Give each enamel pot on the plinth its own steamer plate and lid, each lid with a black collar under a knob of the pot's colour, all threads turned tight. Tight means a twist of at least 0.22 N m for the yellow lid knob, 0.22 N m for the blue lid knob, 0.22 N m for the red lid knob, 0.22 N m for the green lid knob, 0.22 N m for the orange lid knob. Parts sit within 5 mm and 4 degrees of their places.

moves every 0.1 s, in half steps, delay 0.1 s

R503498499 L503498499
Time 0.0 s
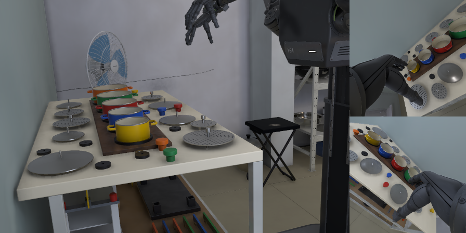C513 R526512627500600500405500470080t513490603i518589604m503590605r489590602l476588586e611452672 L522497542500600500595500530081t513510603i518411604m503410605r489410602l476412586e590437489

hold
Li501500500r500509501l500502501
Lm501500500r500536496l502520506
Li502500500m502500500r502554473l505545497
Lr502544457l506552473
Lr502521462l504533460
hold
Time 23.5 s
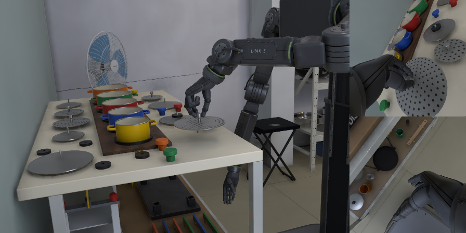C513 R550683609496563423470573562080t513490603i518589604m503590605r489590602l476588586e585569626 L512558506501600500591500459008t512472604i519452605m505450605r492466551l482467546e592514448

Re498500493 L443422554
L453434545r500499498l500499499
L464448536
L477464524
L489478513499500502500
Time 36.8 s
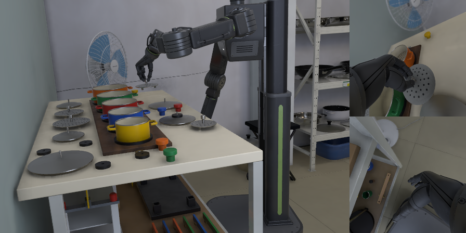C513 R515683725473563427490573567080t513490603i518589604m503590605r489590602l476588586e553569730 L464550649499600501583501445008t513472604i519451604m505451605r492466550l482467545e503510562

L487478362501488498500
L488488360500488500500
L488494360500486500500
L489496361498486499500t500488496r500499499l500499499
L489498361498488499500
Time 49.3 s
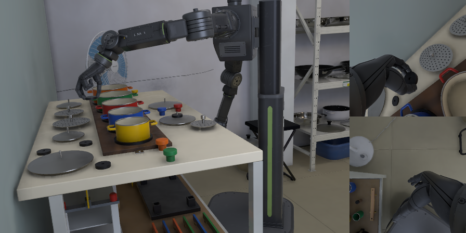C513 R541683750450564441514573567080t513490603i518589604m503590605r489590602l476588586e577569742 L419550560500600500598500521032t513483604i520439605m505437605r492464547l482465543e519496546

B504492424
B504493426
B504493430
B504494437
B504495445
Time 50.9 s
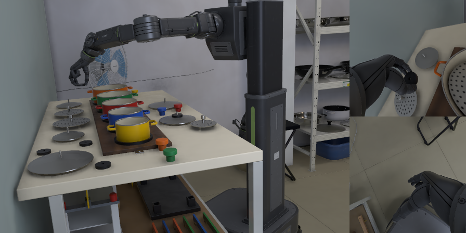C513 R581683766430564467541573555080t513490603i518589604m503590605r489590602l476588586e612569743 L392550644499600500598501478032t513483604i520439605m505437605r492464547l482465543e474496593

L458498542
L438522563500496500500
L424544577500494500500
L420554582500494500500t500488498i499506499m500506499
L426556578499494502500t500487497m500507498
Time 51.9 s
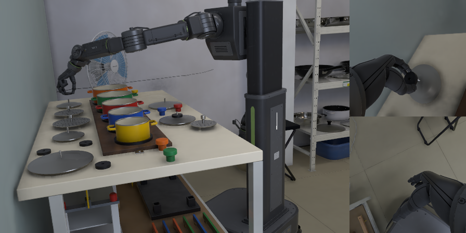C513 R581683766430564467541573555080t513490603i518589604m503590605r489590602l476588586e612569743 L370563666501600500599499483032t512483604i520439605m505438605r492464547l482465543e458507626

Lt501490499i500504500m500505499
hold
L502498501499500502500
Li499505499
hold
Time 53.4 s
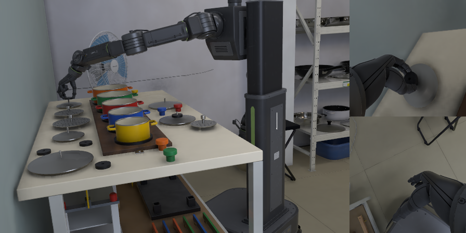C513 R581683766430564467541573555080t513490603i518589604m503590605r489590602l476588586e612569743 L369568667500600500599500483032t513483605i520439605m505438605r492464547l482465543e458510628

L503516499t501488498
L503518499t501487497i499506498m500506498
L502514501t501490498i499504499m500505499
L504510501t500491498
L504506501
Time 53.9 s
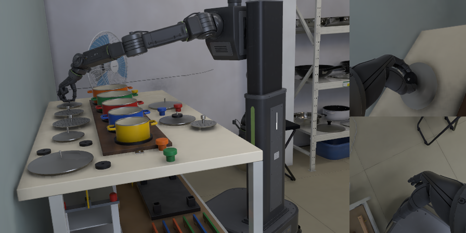C513 R581683766430564467541573555080t513490603i518589604m503590605r489590602l476588586e612569743 L369572667500600500599500483031t513483605i520440605m505438605r492464547l482465543e458511629

hold
hold
hold
hold
L503496499502496501500t500496500i500502500m500502500
L503496499502494501500t500501500i500499500m500499500
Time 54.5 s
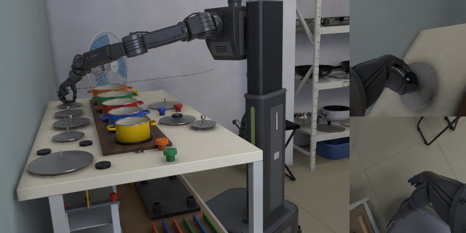C513 R581683766430564467541573555080t513490603i518589604m503590605r489590602l476588586e612569743 L369573667500600500599500483032t513483604i519439605m505437605r492464547l482465543e458512630

hold
L503496499t500501500i500498500m500498500
L503494499t500502500i500498500m500498500
L503490499t500503500i500496500m500497500
L504474495500498500500t500508500i500492500m500493500r500502502l500501502
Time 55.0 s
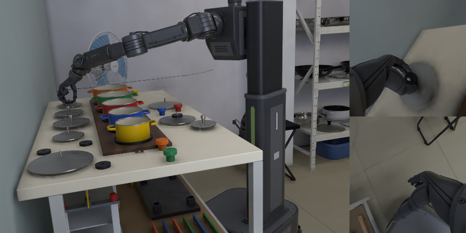C513 R581683766430564467541573555080t513490603i518589604m503590605r489590602l476588586e612569743 L369572667500600501599500486037t513485605i520437605m505435606r492464547l482465543e458511629

L507460486500496500500t500497500i500502500m501504500r500502509l500502507e499476478
L515454457500492500500t500493499i500504500m500504499
L525458424500488500500t500497500i500502500m500502499
L532468397500486500500t500499500i501500500m500501500
L534474385500484500500t500496500i500502500m500503500r500500499
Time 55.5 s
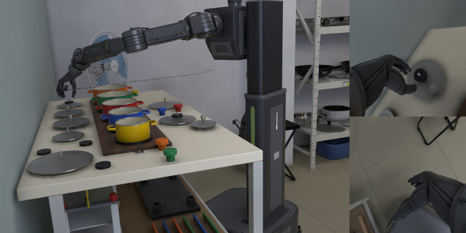C513 R581683766430563467541573555080t513490603i518589604m503590605r489590602l476588586e612569743 L372565656499600500600501492036t513484604i520436605m505435605r492466555l482467550e460506618

L536478379501484498500t500499500i500502500m500502500r500500501
L536480379501484498500t500497500r499500500
L535480381501484498500t500501500i500501500m500501500r500500501
L535482383500486500500
L532484390500486500500
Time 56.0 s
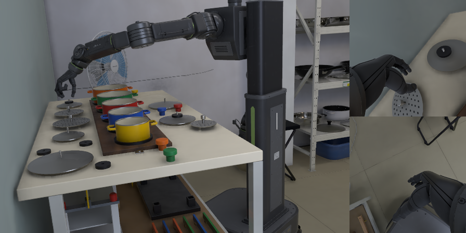C513 R581683766430564467541573555080t513490603i518589604m503590605r489590602l476588586e612569743 L378561634500600501600500502031t513482604i520438605m505438605r491466556l482467550e467502603

L529490404500488500500
L523502430
L515514457
L508516477498498499500
L503512491
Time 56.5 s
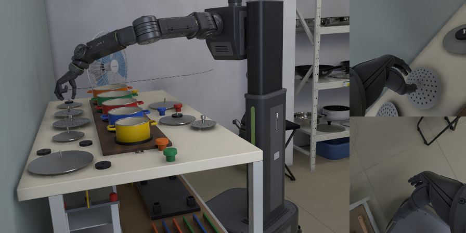C513 R581683766430564467541573555080t513490603i518589604m503590605r489590602l476588586e612569743 L383561618500600501600500508031t513483604i520439605m505438605r492466556l482467550e474497593

L503506499
hold
hold
hold
L502510501
L500522500
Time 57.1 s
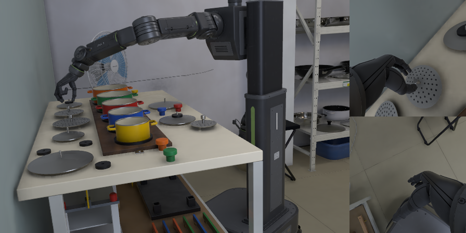C513 R581683766430564467541573555080t513490603i518589604m503590605r489590602l476588586e612569743 L383563617500600500600500509031t513483604i520439605m505438605r492466556l482467550e474498593

L502530501
L502530501
L502524501
L502518501t500498500i500502500m500503500
L503510499t500495500i500505500m500505500
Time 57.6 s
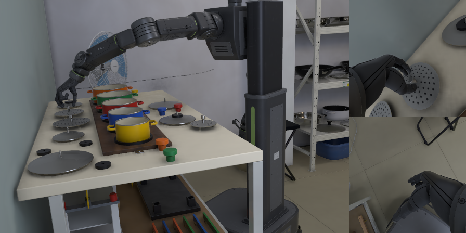C513 R581683766430564467541573555080t513490603i518589604m503590605r489590602l476588586e612569743 L382569617500600500600500509031t513483604i520439605m505439605r492466556l482467550e472499595

hold
L503500499t500496500i500505500m500505500
Lt500496500i500505500m500505500
Lt500496500i500505500m500505500
Lt500496500i500505500m500505500
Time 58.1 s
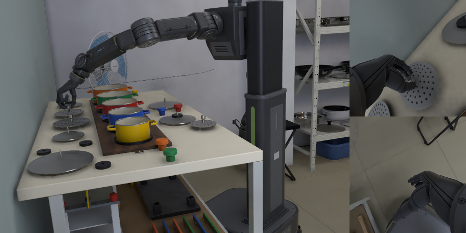C513 R581683766430564467541573555080t513490603i518589604m503590605r489590602l476588586e612569743 L382570617500600500600500509018t513476604i520446605m505446605r492466556l482467550e472500595

L504498501t500496500i500505500m500505500
Lt500496500i500504500
Lt500499500i500501500m500501500
Lt500494498i499502499m500502498r500500499
Lt501488496i499505498m500505497r500500497l501500498
Lt501485495i499506498m500507497
L502486501
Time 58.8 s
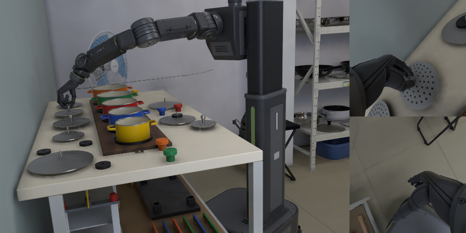C513 R581683766430564467541573555080t513490603i518589604m503590605r489590602l476588586e612569743 L382570617500600500600500509009t513472604i520451605m505450605r492466555l482467549e472500595

L506464500i499507497m499507497r500500498l501500498
L515434501r500500498
L527406503r500500498l500500498
L536392506501500498500i498506498m500507497r500500498l500500498
L542392506e537478462
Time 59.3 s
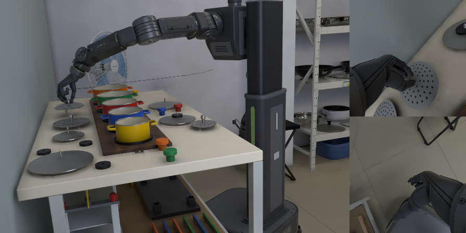C513 R581683766430564467541573555080t513490603i518589604m503590605r489590602l476588586e612569743 L384562617500600500600500509008t513472604i520452605m504451605r492466552l483467546e475497592

L542406506r500500498l500499498
L538428507
L528452504
L518474502r500499498l500499499
hold
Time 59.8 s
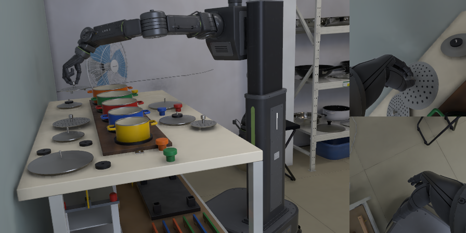C513 R581683766430564468541573555080t513490603i518589604m503590605r489590602l476588586e613569744 L391544619500600500600500509008t513472604i520451605m505451605r492467549l482466544e481493586

hold
hold
Lr499499499l500499500 B499499501
B495493507
B488482519
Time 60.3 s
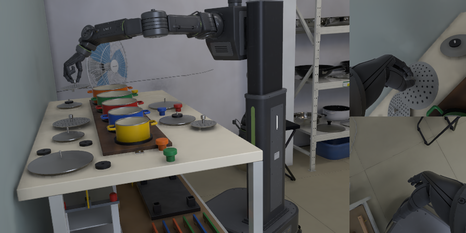C513 R581683766430564467541573555080t513490603i518589604m503590605r489590602l476588586e613569744 L392543618501600500600499509008t513472604i520451605m505451605r492465547l482465543e482493585

L508492501 B480470533
B473460543
B469454549
B468452551
B471455548
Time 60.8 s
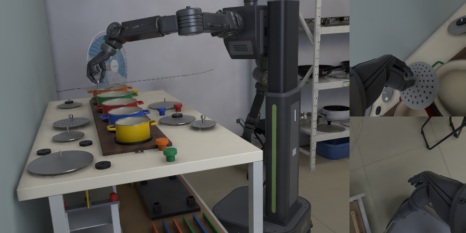C513 R590683770435563458532573560080t513490603i518589604m503590605r489590602l476588586e624569752 L425542597500600500597500524008t513472604i520451605m505451605r491465547l482465543e514492577

B475462540
B482473530
B490486517
hold
hold
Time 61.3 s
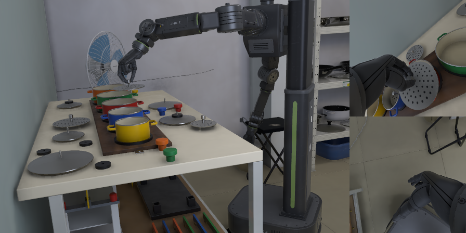C513 R596683775441563450525573563080t513490603i518589604m503590605r489590602l476588586e632569761 L453542584500600500594500535008t513472604i520451605m505451605r491465547l482465543e547493574

hold
hold
hold
L500480500499500502500
L485474495
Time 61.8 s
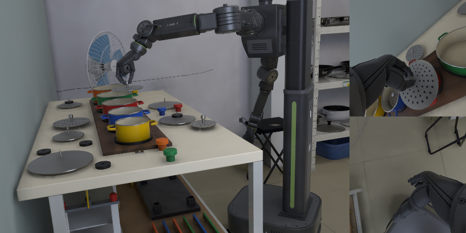C513 R596683775441563450525573563080t513490603i518589604m503590605r489590602l476588586e632569761 L451542584500600500594500535008t513472604i520451605m505451605r491465547l482465543e547493574

L467488486499500502500
L453510482
L460528486
L474534491t500487495r500499500
L491526497
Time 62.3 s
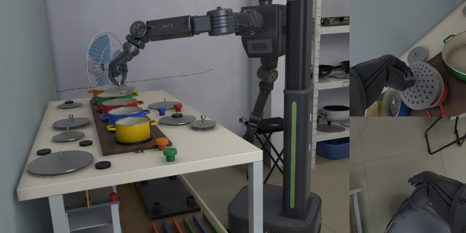C513 R596683775441564450525573564080t513490603i518589604m503590605r489590602l476588586e632569761 L444544581500600501594500535008t513472604i520451605m505451605r491465547l482465543e541494577

L499516497
hold
hold
hold
hold
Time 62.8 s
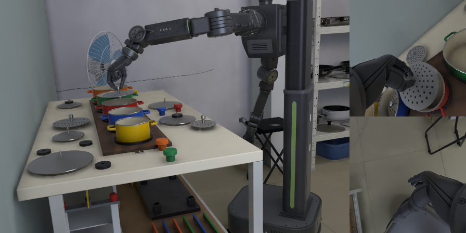C513 R596683775441564450525573564080t513490603i518589604m503590605r489590602l476588586e632569761 L443547580500600500594500535008t513471604i520451605m505451605r491464547l482465543e540495578

hold
L504508501
L504520501
L502534501
L502542501
L502550501
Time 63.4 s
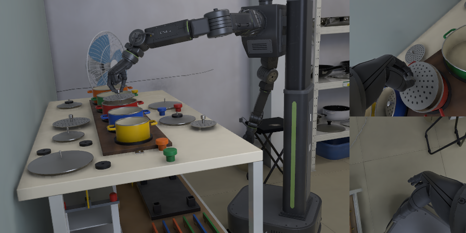C513 R596683775441564450525573564080t513490603i518589604m503590605r489590602l476588586e632569761 L443552580500600500594500534008t513471604i520451605m505451605r491464547l482465543e539496578

L504556501
L504556501
L504552501
L502542501
L502532501t499490497i499505498
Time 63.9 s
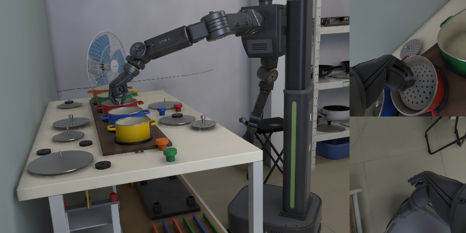C513 R596683775441564450525573564080t513490603i518589604m503590605r489590602l476588586e632569761 L443564580500600500594500534008t513471604i520451605m505451605r491464547l482465543e537498580

L503520499t499492498i499504499m500506498
L504510501
Lt500490497
Lt500488496i499505498m500506497
L502502501t500486496m500507497
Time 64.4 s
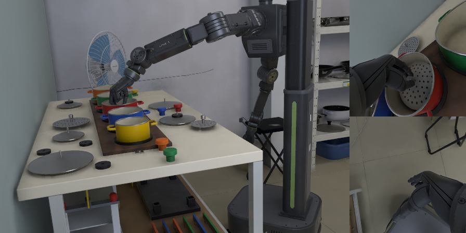C513 R596683775441563450525573563080t513490603i518589604m503590605r489590602l476588586e632569761 L443566580499600500594500535008t512472604i519452605m505451605r491464547l482465543e536499580

Lt501486495i499506498
Li499505498m500507497
hold
L502500501500502500500t500493498i500503499m500504498
L502498501498504499500t500501500i500501500m500501500
L502498501498506499500i500499500m500499500
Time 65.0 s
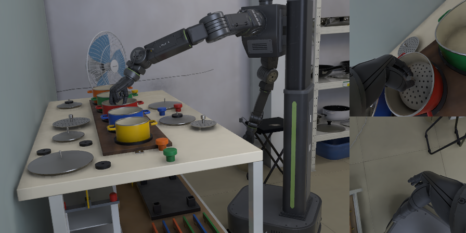C513 R596683775441563450525573563080t513490603i518589604m503590605r489590602l476588586e632569761 L443566580500600500594500534009t512473604i520452605m505451605r491464547l482465543e536499580

L504496501t500501500i499498500m500498500
Lt500501500i500497500m500497500
L504494501t500503500i500497500m500497500
L504480501t500509500i500491500m500490500r500500501l500502502
L506456502t500507500i500491500r500502505l500501502
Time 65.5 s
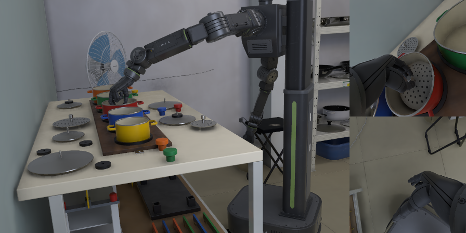C513 R596683775441564450525573564080t513490603i518589604m503590605r489590602l476588586e632569761 L443566580500600499595500532015t512476604i520448605m505447605r491464547l482465543e536498580

L523438508r500501504l500502504
L555430519m501498500l500500503
L589440531t500504500i500496500m501496500r500500502
L615460540500498500500t500509500i500491500m500491500l501500501e591460458
L628484545t500509500i500491500m500491500r500500502l501500501e594464463
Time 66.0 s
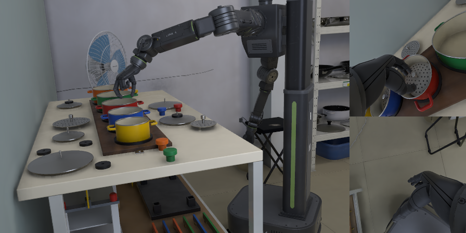C513 R596683775441564450525573563080t513490603i518589604m503590605r489590602l476588586e632569761 L452555584499600499595501532033t512483604i520438605m505438605r491465552l481466547e544493575

L634502547503498499500l500500501
L628520547503498499500r500500502l500500501
L614536542l500500501
L588548533501498498500
L557552520
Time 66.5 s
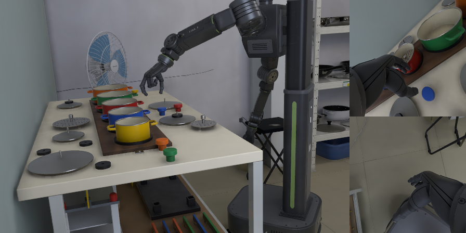C513 R596683775441563450525573564080t513490603i518589604m503590605r489590602l476588586e633569761 L477557592499600499594502534048t512491604i520431605m505430605r491466554l482466549e562487569

L528546510r500501501
L511532504
L506518502
hold
hold
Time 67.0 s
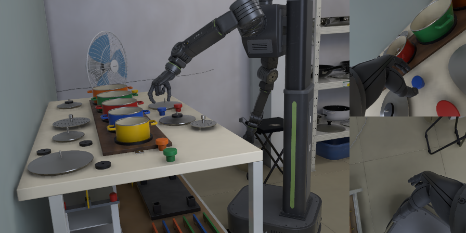C513 R596683775441564450525573564080t513490603i518589604m503590605r489590602l476588586e633569761 L482565594500600499594501534049t512491604i520431605m505430605r491466556l482466549e563487569

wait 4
L500498500
hold
hold
hold
L502514501503500499500
L500526500
